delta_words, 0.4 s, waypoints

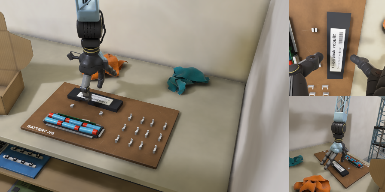R -167 770 1039, 0 100 1, 36 -1 93, 71, tips 0 -48 176, 30 125 157, 0 46 178, -30 124 157. Camera 839, 3 61 80, 100 -4 0

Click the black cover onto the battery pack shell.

R right 1 down 33 near 1 tipaway 0 open 1t500500500i500499501m500500500r500500500
